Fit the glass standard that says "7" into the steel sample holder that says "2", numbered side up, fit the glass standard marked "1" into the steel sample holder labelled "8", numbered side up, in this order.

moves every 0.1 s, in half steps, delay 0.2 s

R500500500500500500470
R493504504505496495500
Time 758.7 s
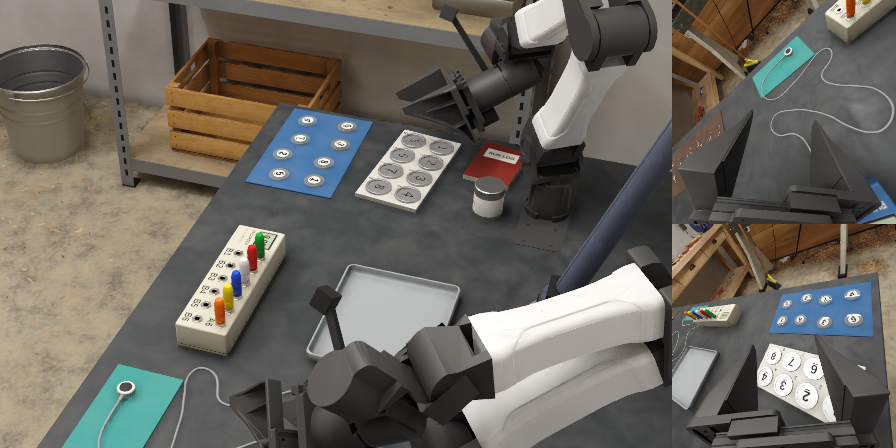C537 R528720619413546485495522597075 L479722463427559533567556548075

R480510510513488485500
R472512514520480477500
R471512516524478477500
R469516510523476475500
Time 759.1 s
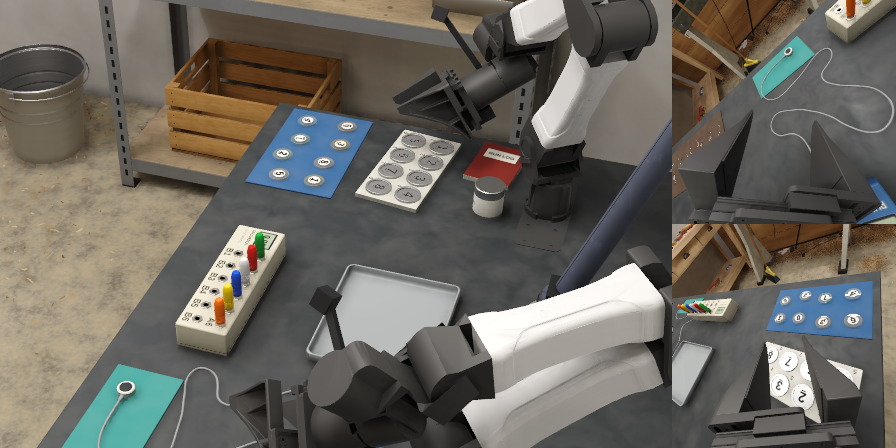C537 R525722621419556483489514598045 L479722463427559533567556548075

R471518508521478473500
R471518506521476471500
R471514508521478473500
R471514508521476473500
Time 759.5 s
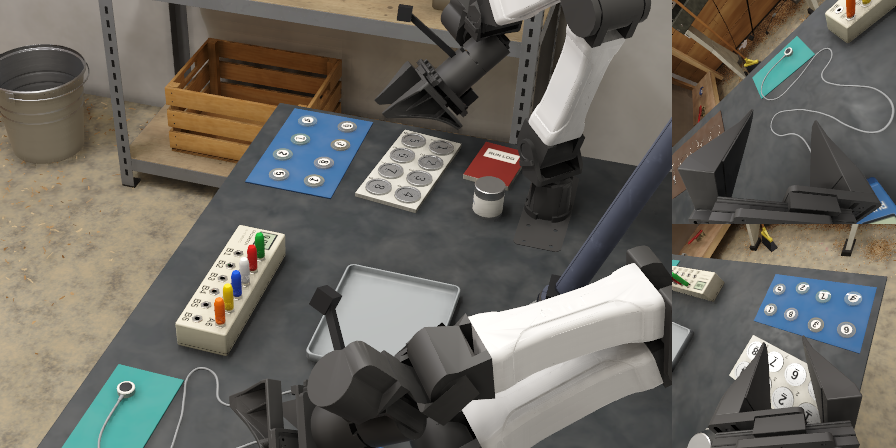C537 R519725623431570481478504597045 L479722463427559533567556548075

R473516510521476473500
R473518510521476473500
R473516510521476475500
R471516510521476475500
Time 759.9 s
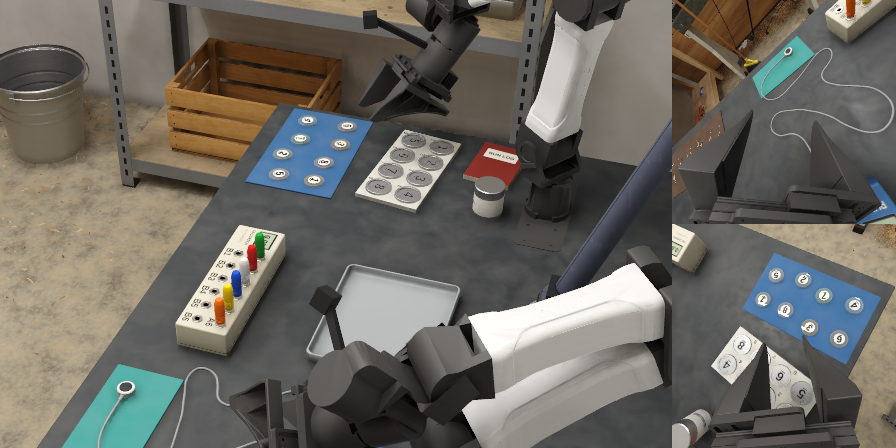C537 R513728625449584484463495593045 L479722463427559533567556548075

R470516512521478473500
R470516512521478473500
R472516512521478473500
R472516512519478474500
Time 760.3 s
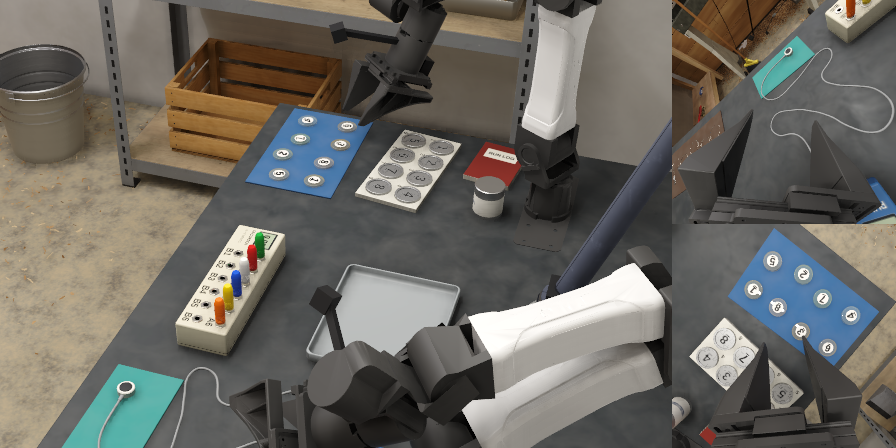C537 R508731627463592490450490586045 L479722463427559533567556548075

R472516512519478474500
R470514512519478476500
R470514512521476473500
R472514512521476473500
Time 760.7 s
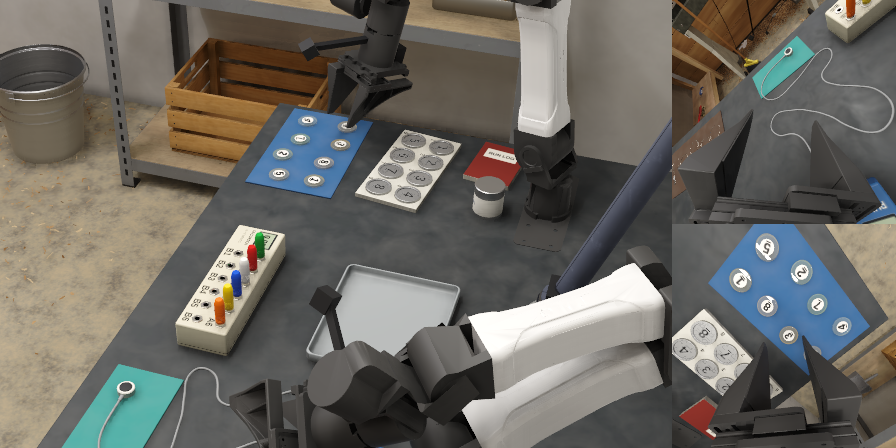C537 R502734630480598499437488577045 L479722463427559533567556548075

R472516512521478473500
R472516512519478474500
R472518514519478474500
R472518514519478476500
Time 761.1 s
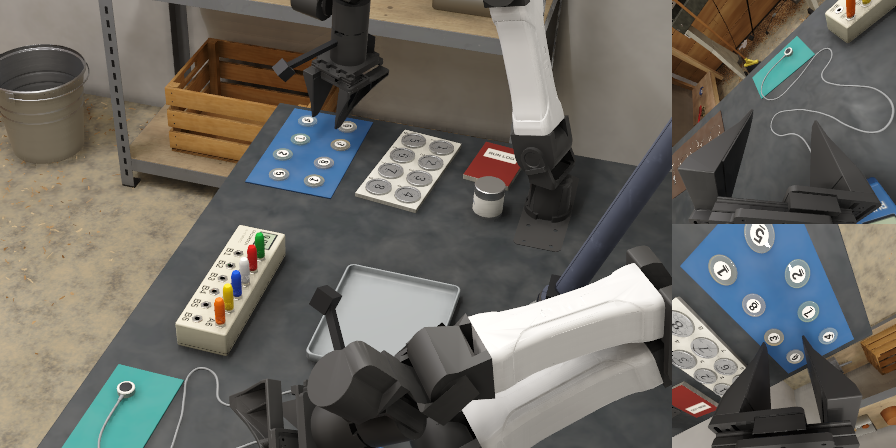C537 R497736632497599511425490565045 L479722463427559533567556548075

R472520512521478473500
R473520510517478476500
R477518509516480478500
R485514505511486483500
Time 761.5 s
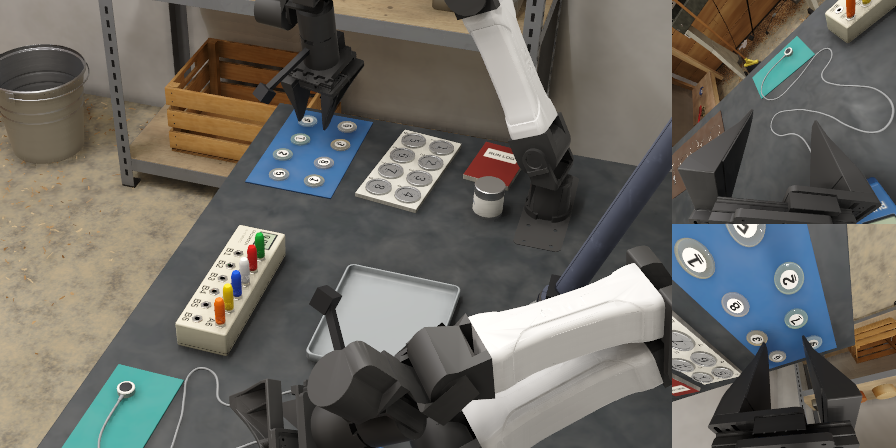C537 R491739635510596525415495553045 L479722463427559533567556548075

R490512502508492488500
hold
R498506500
hold
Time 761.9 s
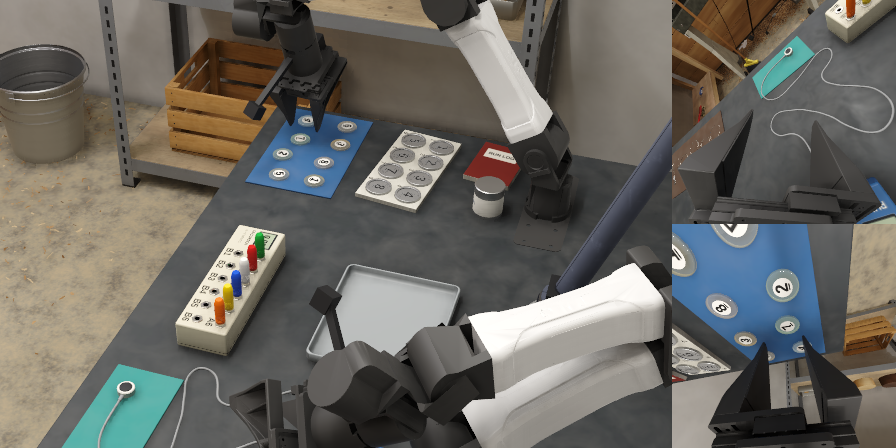C537 R489741636515594531412499548045 L479722463427559533567556548075

hold
R498506498
R495518497502500500500
R493526495502502502500
R496524501505504505500
R502514508505504505500
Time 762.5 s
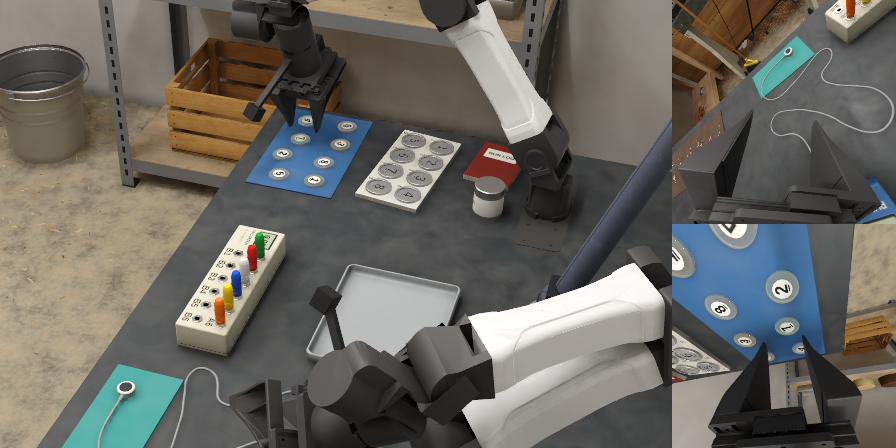C537 R488742636514594532412497548045 L479722463427559533567556548075

R504508507503502505500
R501500506503502505500
R499494506
hold
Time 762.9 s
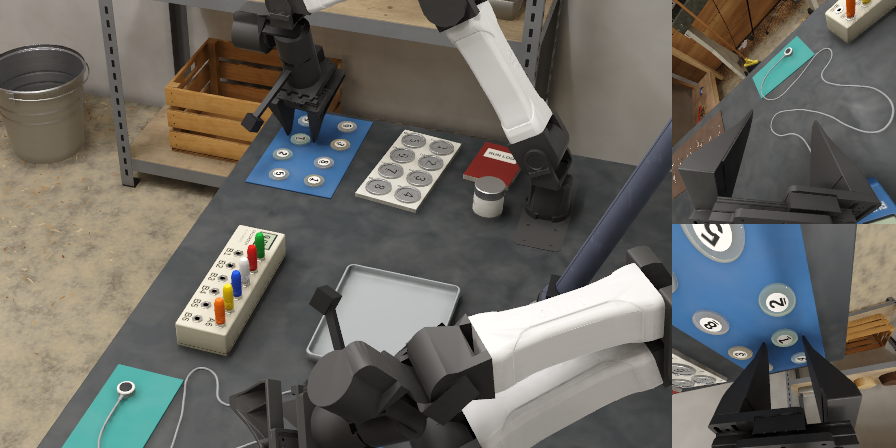C537 R488746637512593533413494550045 L479722463427559533567556548075

hold
R501492506503502504497
hold
hold
R499492506502502502497
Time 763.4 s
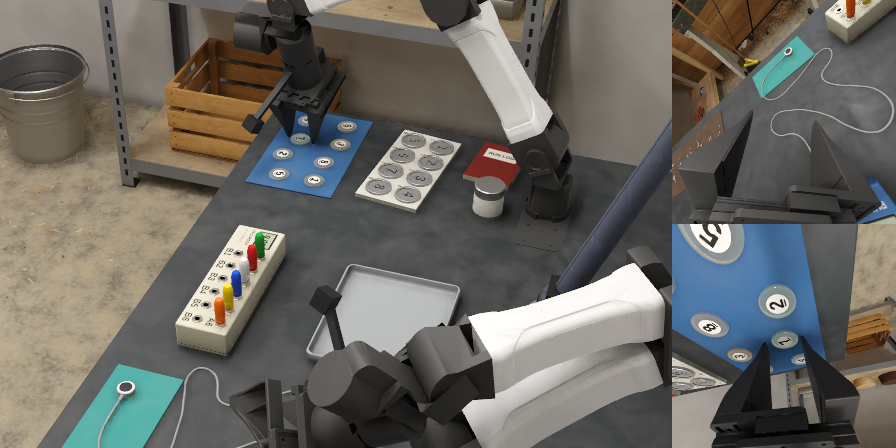C537 R488746637512593534413493550042 L479722463427559533567556548075

hold
R499492506502502502497
hold
R499492506502502502497
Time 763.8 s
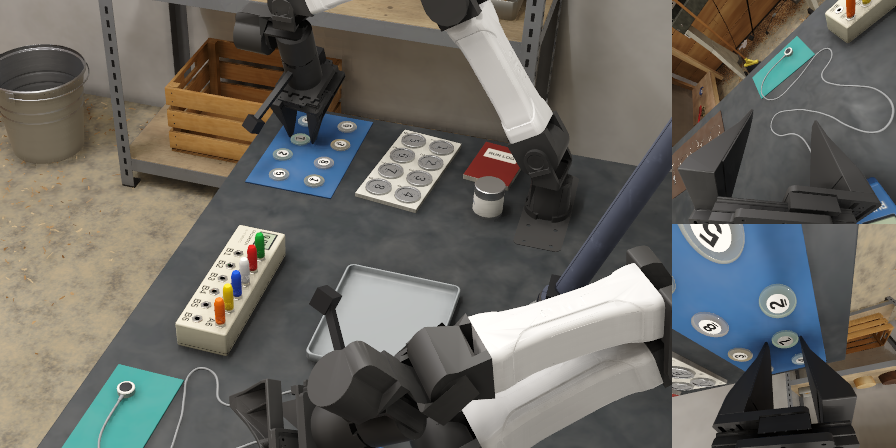C537 R488746637512593534413494550036 L479722463427559533567556548075

hold
R499492506502500502497
hold
hold
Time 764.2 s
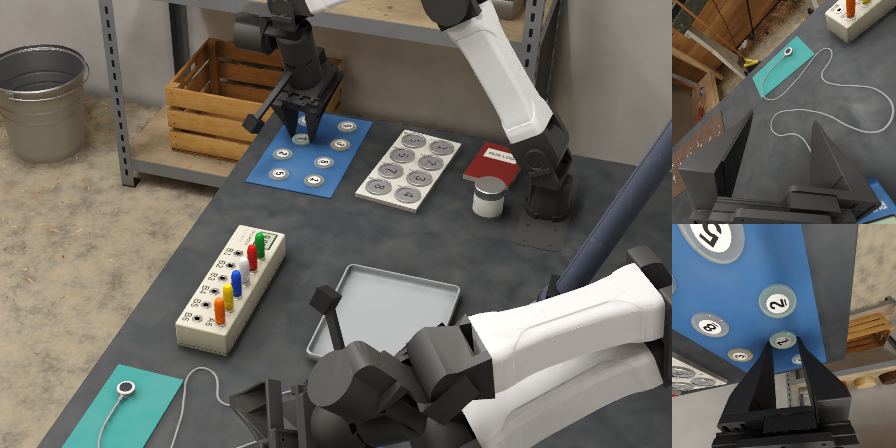C537 R488746637512593533413494550031 L479722463427559533567556548075

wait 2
R503468504501504504500
R514448499501506504500
R544444487500506502500
R577458476500508502500
R601478467498510500500
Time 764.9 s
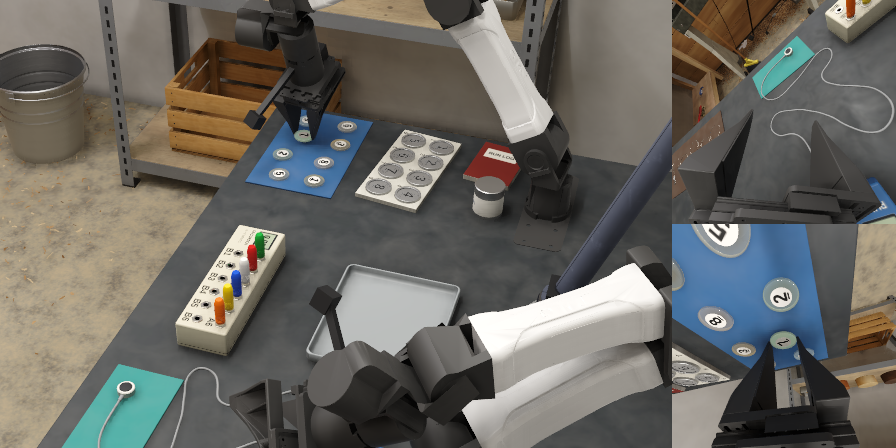C537 R492740635513594533415494552031 L479722463427559533567556548075

R611494463498510498500
R610502459498510498500
R609506457498510500500
R606506460498510500500
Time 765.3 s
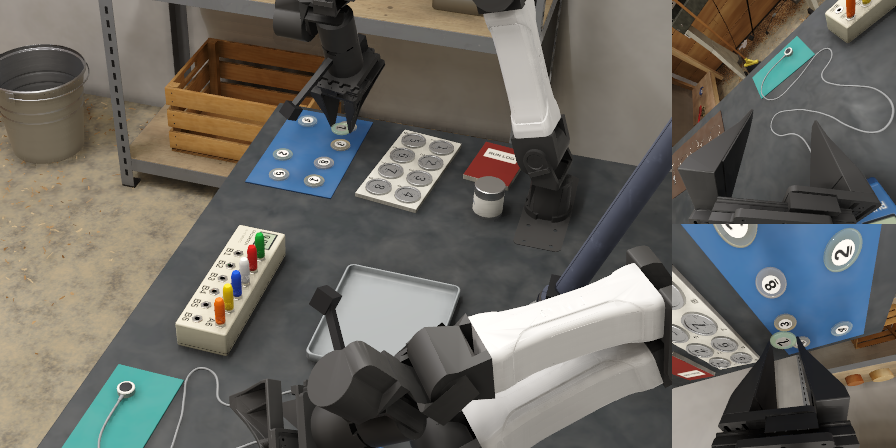C537 R513738628517594531417496556031 L479722463427559533567556548075

R601508465498510498500
R582512473
R565516476500506502500
R545516482500506502500
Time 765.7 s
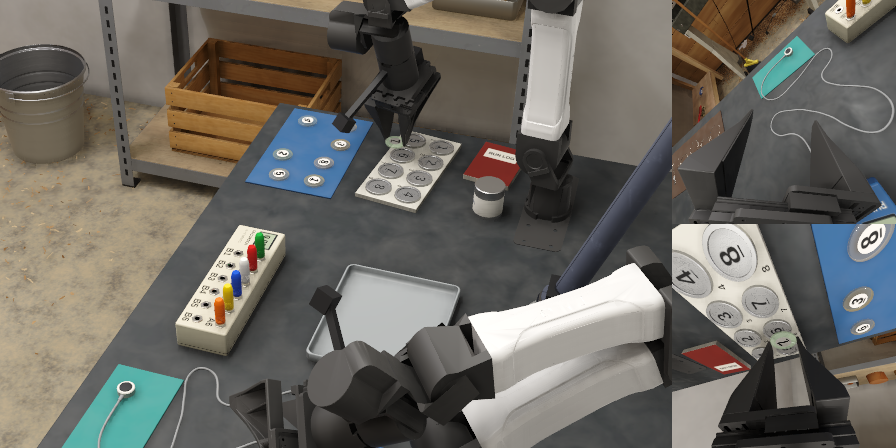C537 R530739622519594529420498560031 L479722463427559533567556548075

R530514488
R515508495
R507504496
R504502499
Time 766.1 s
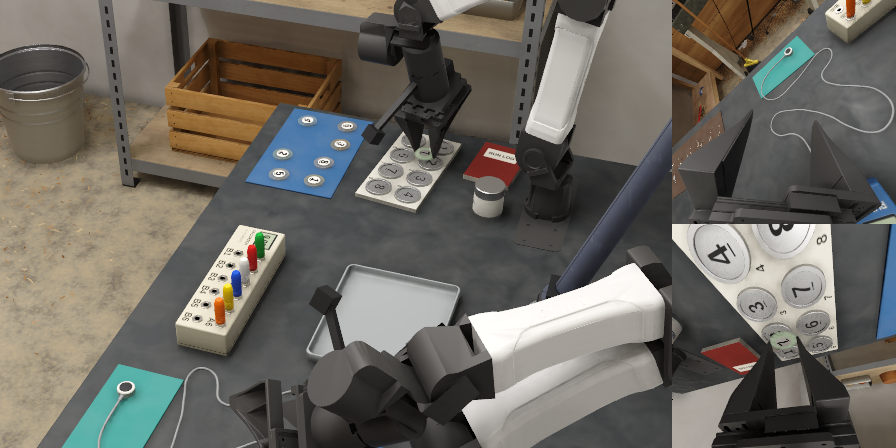C537 R539742619520594529422498562031 L479722463427559533567556548075

hold
hold
hold
R504502501
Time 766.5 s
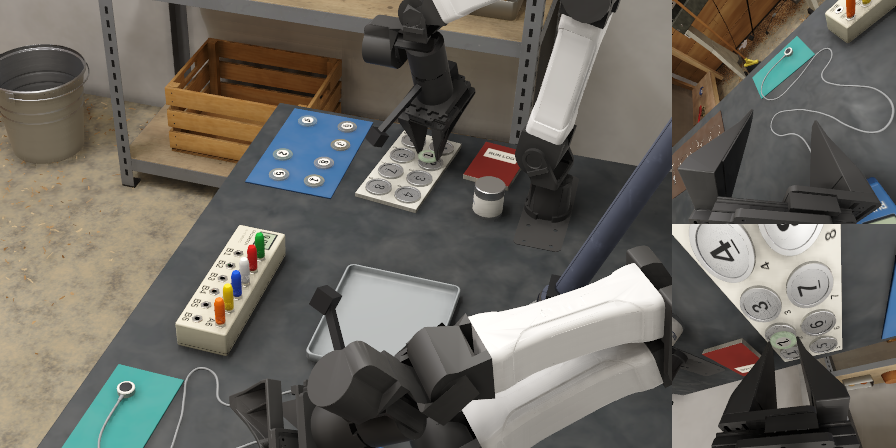C537 R539742619520594529422498562031 L479722463427559533567556548075

R509506502502500500500
R509506502
R507504503
R504504501500500498500
R506508501
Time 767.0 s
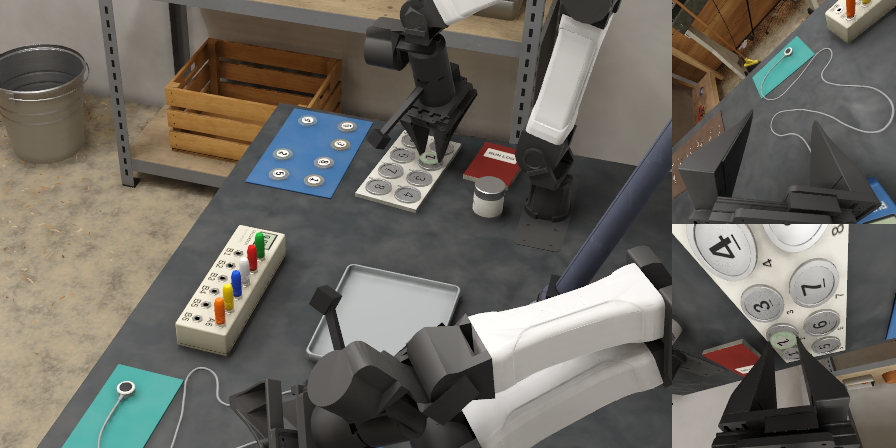C537 R540743619520593529422498562031 L479722463427559533567556548075

R506510501
hold
R504506499
hold
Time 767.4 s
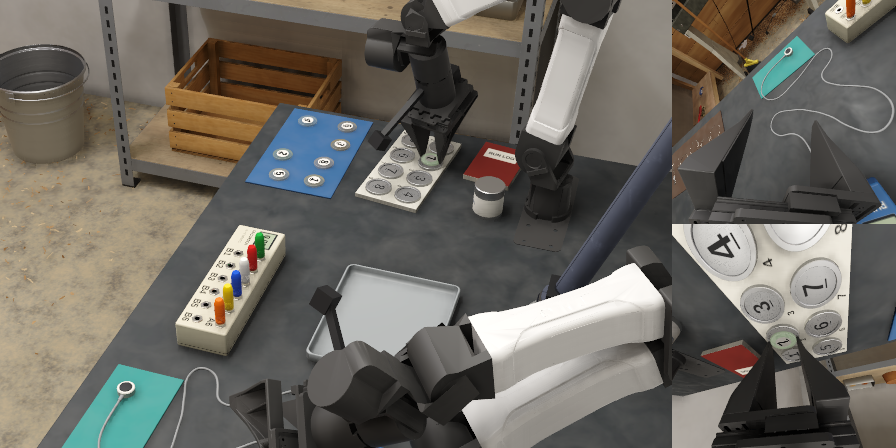C537 R540744619520593529422498562031 L479722463427559533567556548075

R504506501499500496500
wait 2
R502500498500498500500
R499498496500496502500
R499498496
hold
R501504496500498498500
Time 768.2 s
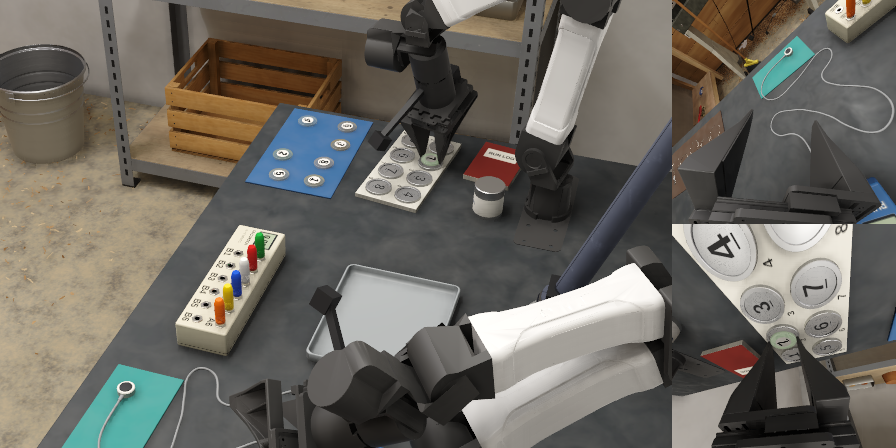C537 R540744619520594529421498561031 L479722463427559533567556548075

R503508495499498496500
hold
hold
R502502500500500498504
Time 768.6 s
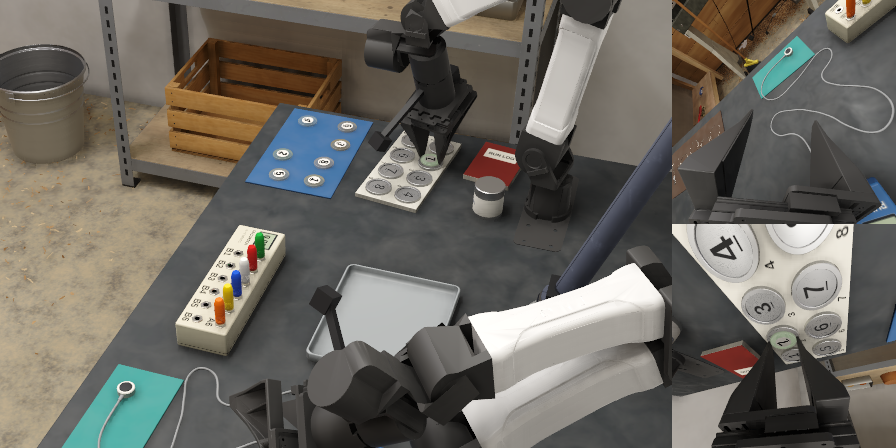C537 R540744618520593529421498561031 L479722463427559533567556548075

R498500500500500500500
R496500501
hold
hold
